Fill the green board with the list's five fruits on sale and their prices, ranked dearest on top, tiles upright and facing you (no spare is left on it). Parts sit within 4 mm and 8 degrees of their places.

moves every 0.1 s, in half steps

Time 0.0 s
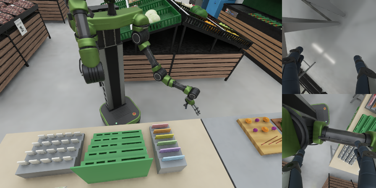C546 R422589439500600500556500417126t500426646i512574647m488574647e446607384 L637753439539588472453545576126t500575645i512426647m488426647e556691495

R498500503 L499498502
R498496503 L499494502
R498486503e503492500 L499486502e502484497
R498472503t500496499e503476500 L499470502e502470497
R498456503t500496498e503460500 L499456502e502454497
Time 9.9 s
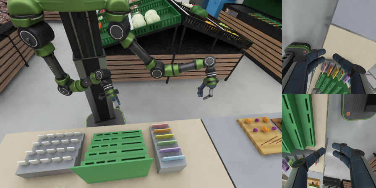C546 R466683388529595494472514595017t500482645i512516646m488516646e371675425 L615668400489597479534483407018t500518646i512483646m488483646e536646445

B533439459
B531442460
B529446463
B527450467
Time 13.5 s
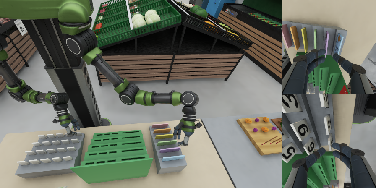C546 R403707356527595487494515599017t500482645i512516646m488516646e306675407 L559669325485597481514483402018t500518646i512483646m488483646e490647386

R499546502t500504500i500496500m500496500 L468568543
R498544503t500505500 L462586551500502500500
R498532503i500495500m500495500 L463588550
R499518502t500505500i500495500m500495500 L470572540
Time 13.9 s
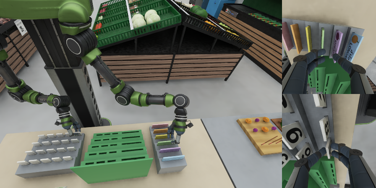C546 R403714356527595487493515599008t500487645i512512647m488512647e305674408 L553683334485597481513483402018t500518646i512483646m488483646e483655392

Rt500505500i500495500m500495500 L480552528
Rt500505500i500495500m500495500 L489532514
Rt500501500i500499500m500499500 L493520505
R499492502t500504498i500497499m500498499
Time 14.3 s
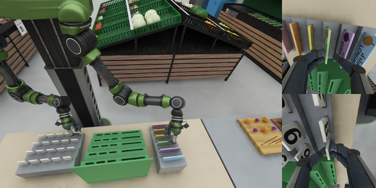C546 R403714356527595487493515599004t500489646i512510647m488510647e305674408 L551690336485597481513483402018t500518646i512483646m488483646e479658394

R499482502t500507496i500495497m500495497 L499504502
R500464503t500509496i500494497m500493497 L499500502
R506452502i500494497
R533454503i500493498
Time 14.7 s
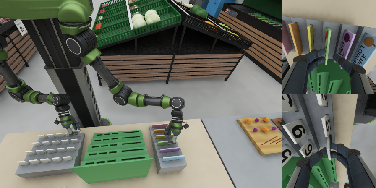C546 R404709356527595487493516599002t500491645i512509646m488509646e306675407 L552690336485597481513483402018t500518646i512483646m488483646e479658394

R565464506503498500500
R599478507504498501500i500493497m500493497
R619486508507498501500
R629490508510498500500
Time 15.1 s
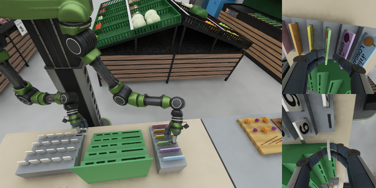C546 R420705357526596490492513599002t500491645i512509647m488509646e320675403 L552690336485597481513483402018t500518646i512483646m488483646e479658394

R629492508513496500500
R629494508513496500500
R629494508513496500500
R629496508513496500500
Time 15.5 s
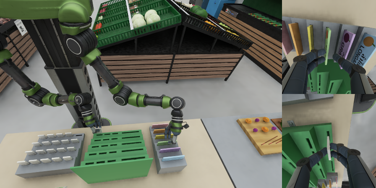C546 R439705359526597496490506599002t500491645i512509646m488509646e341673398 L552690336485597481513483402018t500518646i512483646m488483646e479658394

R626496509510496500500
R613500509507498501500
R596502508
R565510506
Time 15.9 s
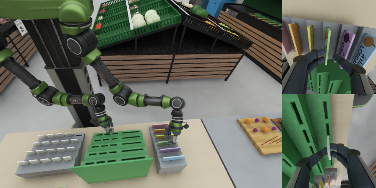C546 R461705360525597502489501599002t500491645i512509646m488509646e360666395 L552690336485597481513483402018t500518646i512483646m488483646e479658394

R537514504
R515516504
R505512504 L496496502
R499508502
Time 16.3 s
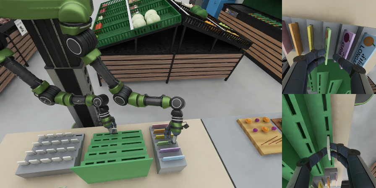C546 R464708360525597502489501599002t500491645i512509646m488509646e364663394 L551690336485597481513483402018t500518646i512483646m488483646e479658394

hold
hold
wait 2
R500506503 L499506502498500499500
R500514503498500499500 L500516503
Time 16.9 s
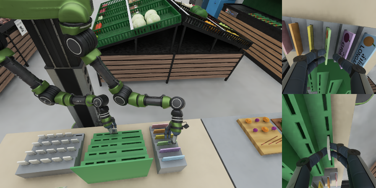C546 R464709360525597502489501599002t500491645i512509646m488509646e364663394 L552690336485597481513483402018t500518646i512483646m488483646e479658394

R500520503 L499534504
R498524503 L499544504t500495500i500504500m500504500
R499526502501500498500 L498542503t500494500
R499526502503500500500 L499532502t500494500i500505500m500505500
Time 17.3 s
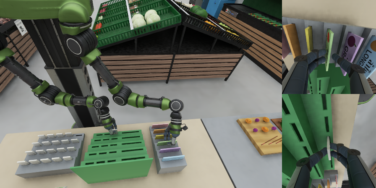C546 R465712360526597501489502599002t500491645i512509646m488509646e364664394 L552697336485597481513483402012t500515646i512486646m488486646e478659395

R497518500 L499516502t500494500i500505500m500505500
Lt500494500i500505500m500505500
Lt500494500i500505500m500505500
Lt500498499i500501500m500501500
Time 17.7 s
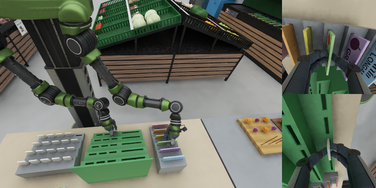C546 R465715360526597502489501599002t500491645i512509646m488509646e364663394 L552699336485597481513483402004t500510646i512489647m488489647e478659395

Lt500495497i500503498m500503498
Lt500492495i500506497m500506497
Lt500491496i500507497
hold
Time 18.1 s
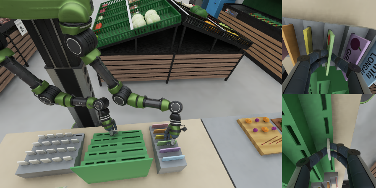C546 R465715360526597502489501599002t500491645i512509646m488509646e364663394 L552699336485597481513483402002t500509645i512490646m488490646e478659395

L498498499
hold
Lm500507497
hold
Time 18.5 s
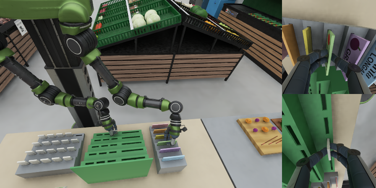C546 R465715360526597502489501599002t500491645i512509646m488509646e364663394 L552699336485597481513483402002t500509645i512490646m488490646e478659395

hold
Rt500503499i500496499m500496499 L499492502
R499498502t500499500i500499500m500499500 L499484502
R499494502t500498500i500502500m500502500 L499470502
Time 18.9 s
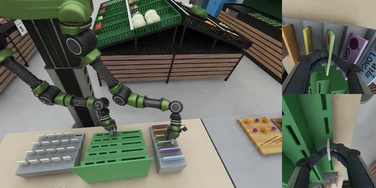C546 R465715360526597502489500599003t500489645i512510647m488510647e364663394 L552698336485597481513483402002t500509645i512490646m488490646e478659395

R499488502t500497500i500503500m500503500 L495460503
R499474502t500497500i500504500m500504500 L483452509
R494462501t500495500i500506500m500506500 L468450518
R474454500t500495500 L445456530502500501500
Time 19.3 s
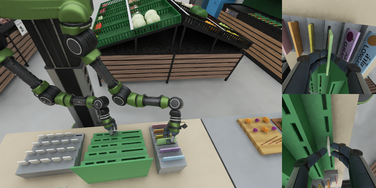C546 R465711360526597502489501599013t500485645i512515647m488515647e364663394 L549691337485597481513483402002t500509645i512490646m488490646e477660395

R447452499 L426462541
R411462496 L412470550504502501500
R381472492498502499500 L405474552507502501500
R361482491496502499500 L402482552509502502500
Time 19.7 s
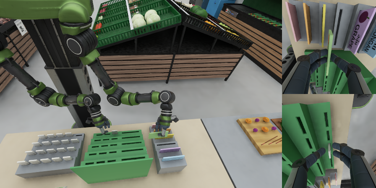C546 R450705359526597502490501599017t500482645i512517647m488517647e354668395 L535686345485598483512485402002t500509645i512490646m488490646e468666399

R355486492493502499500 L400494551512502502500
R354490494490502500500 L402510549513502503500
R354492494490502500500 L404526546513504503500
R354492494490502500500 L407540543510504503500
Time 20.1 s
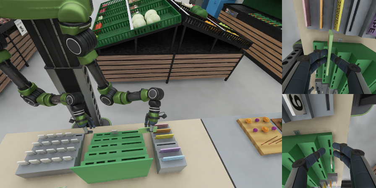C546 R429703358527596497491506599018t500482645i512517647m488517647e332674399 L521687352484598489512491401002t500509645i512490646m488490646e455671403

R354492491490502500500 L409548540510502503500
R354492491490502500500 L410552539509502502500
R354494491490502500500 L410552539509502502500
R354494494492502501500 L416552538507502501500
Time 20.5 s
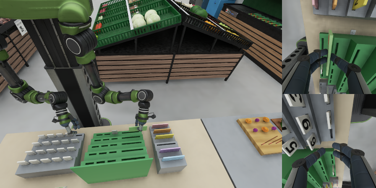C546 R402702355528596491492512599018t500482645i512517647m488517647e310675406 L504697359483598496510497401002t500509645i512490646m488490646e440675409

R357496493493502499500 L423550536
R367498494494502501500 L439546531
R381504495 L456538523
R413512497 L474530513
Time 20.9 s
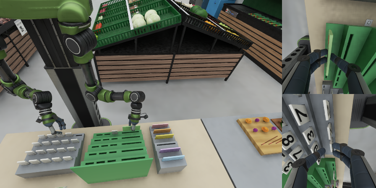C546 R380702354528595488493514599018t500482645i512517647m488517647e292671418 L494704364483598497510499400002t500509645i512490646m488490646e427675414

R443518498 L487524507
R473520499 L495518503
R488516498 L499512502
L500506500
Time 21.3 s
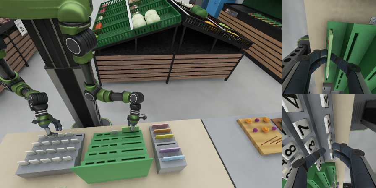C546 R375705353527595488493514599018t500482645i512517647m488517647e287668424 L493707364483598497510499400002t500509645i512490646m488490646e424675415

hold
R499502502
hold
hold
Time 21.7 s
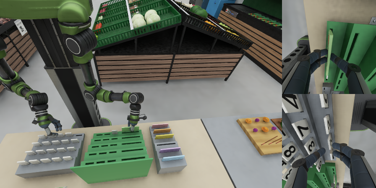C546 R375705353527595488493514599018t500482645i512517647m488517647e287668424 L493708364483598497510499400002t500509645i512490646m488490646e424675415

hold
hold
hold
R502500501 L500500503
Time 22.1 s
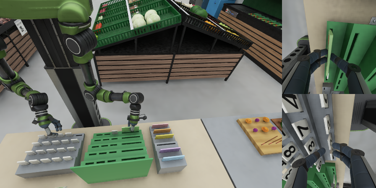C546 R375705353527595488493514599018t500482645i512517647m488517647e287668424 L493708364483598497510499400002t500509645i512490646m488490646e424675415

hold
hold
R500500500 L500500500
hold
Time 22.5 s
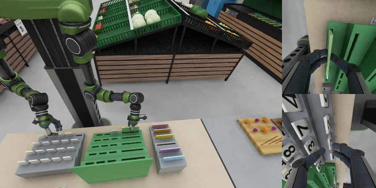C546 R375705353527595488493514599018t500482645i512517647m488517647e287668423 L494708364483598497510499400002t500509645i512490646m488490646e424675415

hold
hold
R500506500498500499500 L498500499496498499500
R498514499 L498500499490498497500
